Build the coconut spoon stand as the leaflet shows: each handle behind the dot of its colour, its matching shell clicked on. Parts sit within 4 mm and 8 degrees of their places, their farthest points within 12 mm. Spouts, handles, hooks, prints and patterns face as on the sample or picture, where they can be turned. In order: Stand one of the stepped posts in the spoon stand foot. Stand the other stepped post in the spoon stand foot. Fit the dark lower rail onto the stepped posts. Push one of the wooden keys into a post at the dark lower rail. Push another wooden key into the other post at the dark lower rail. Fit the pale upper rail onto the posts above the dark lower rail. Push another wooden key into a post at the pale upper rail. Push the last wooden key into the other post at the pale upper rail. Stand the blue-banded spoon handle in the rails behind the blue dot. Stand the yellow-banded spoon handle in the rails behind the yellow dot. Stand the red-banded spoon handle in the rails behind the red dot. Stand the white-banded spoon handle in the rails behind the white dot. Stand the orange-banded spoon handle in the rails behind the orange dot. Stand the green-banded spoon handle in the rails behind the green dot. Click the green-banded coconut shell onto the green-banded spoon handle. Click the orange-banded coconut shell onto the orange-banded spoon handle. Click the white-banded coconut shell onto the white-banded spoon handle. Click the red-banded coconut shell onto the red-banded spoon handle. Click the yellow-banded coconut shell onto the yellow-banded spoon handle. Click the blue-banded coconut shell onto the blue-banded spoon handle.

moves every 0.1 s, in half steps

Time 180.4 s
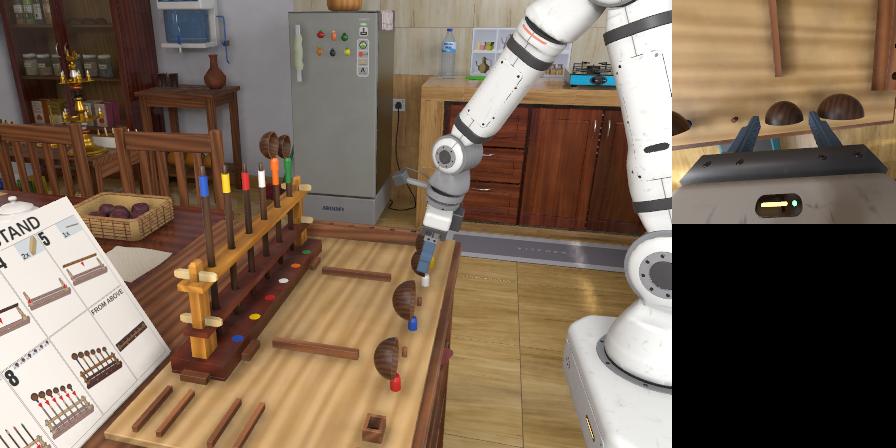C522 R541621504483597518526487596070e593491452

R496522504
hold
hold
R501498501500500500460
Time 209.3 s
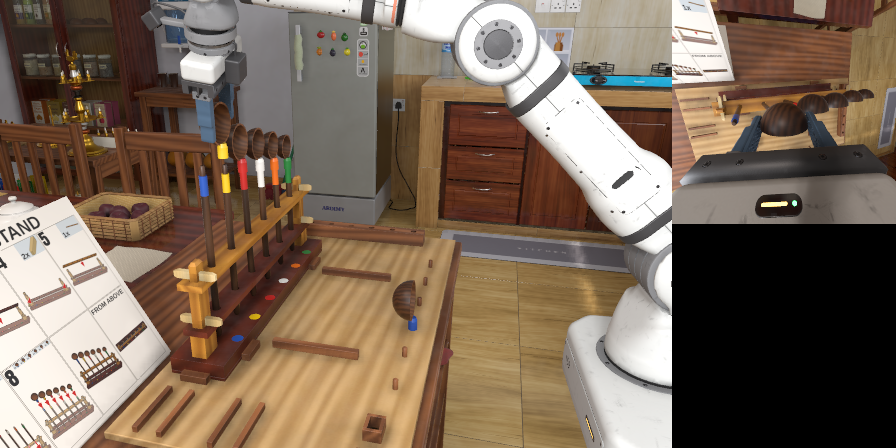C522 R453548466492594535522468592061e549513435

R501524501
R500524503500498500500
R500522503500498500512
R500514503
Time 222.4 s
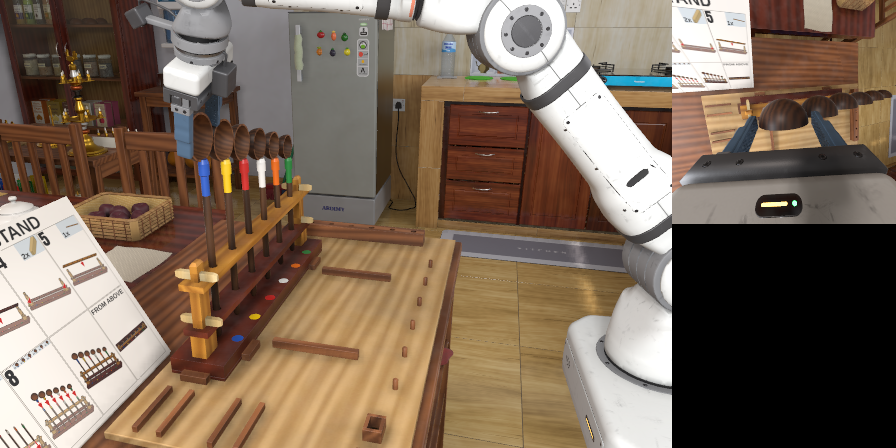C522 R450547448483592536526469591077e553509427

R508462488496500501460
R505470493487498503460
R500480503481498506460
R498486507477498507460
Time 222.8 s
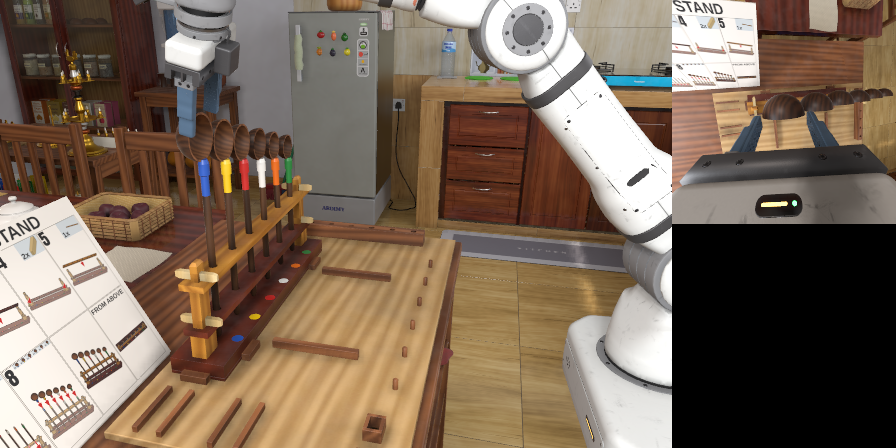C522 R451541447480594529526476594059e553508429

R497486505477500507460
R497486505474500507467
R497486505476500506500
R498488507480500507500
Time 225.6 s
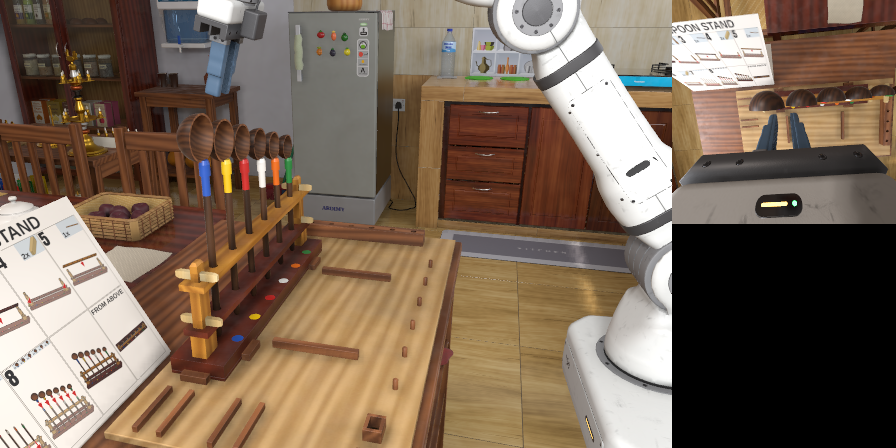C522 R456532455473596507526500597017e560504437

R556486587500502503500
R552492585
R548492578501500501500
R536494559
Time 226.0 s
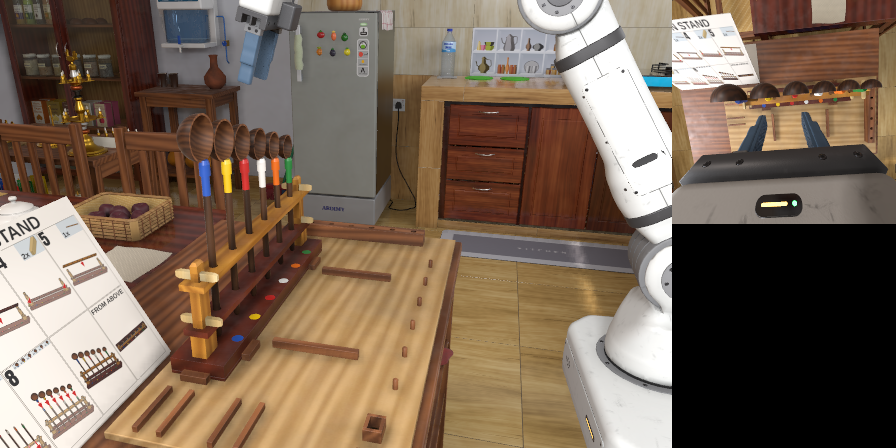C522 R467529474471596507526501596049e570498442

R525496537501500501500
R510500518
hold
hold
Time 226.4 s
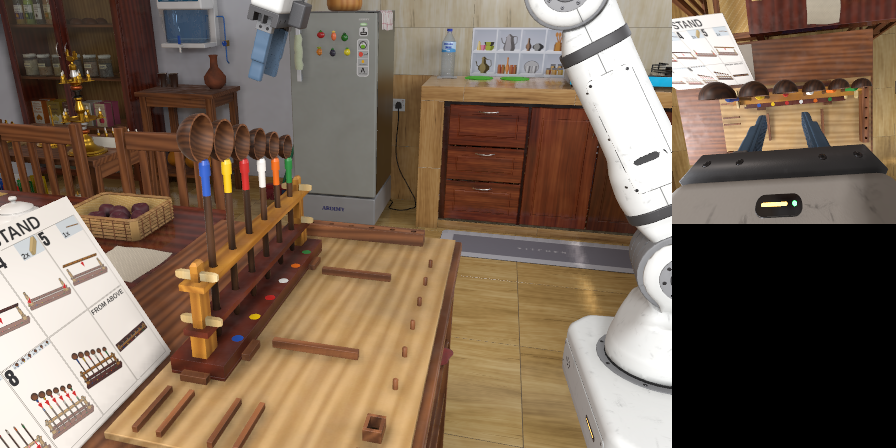C522 R469529478471595507527501596049e572497444

hold
hold
hold
hold
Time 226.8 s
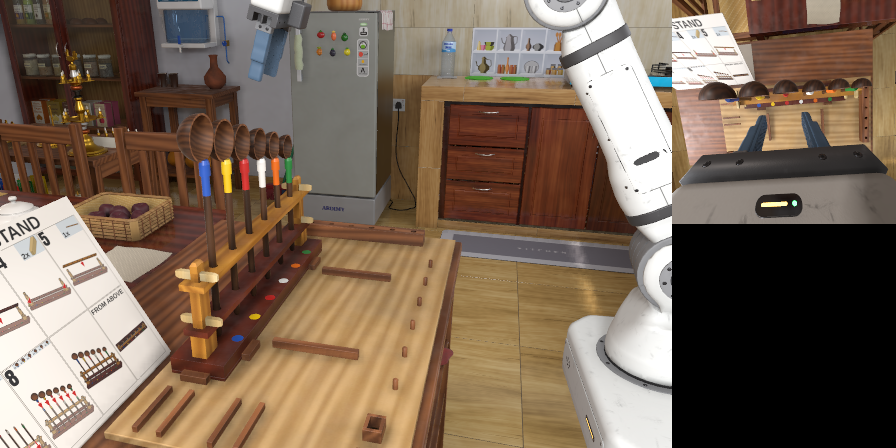C522 R469529478471595507527501596049e572497444

hold
hold
hold
hold
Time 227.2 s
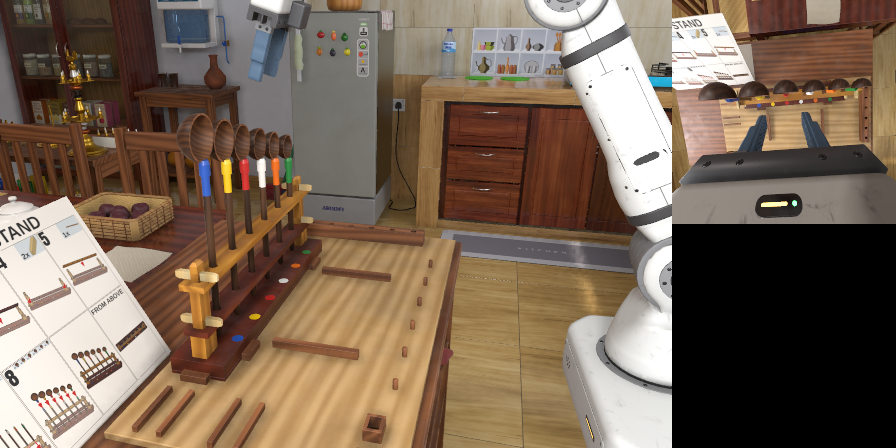C522 R469529478471595507527501596049e572497444

done
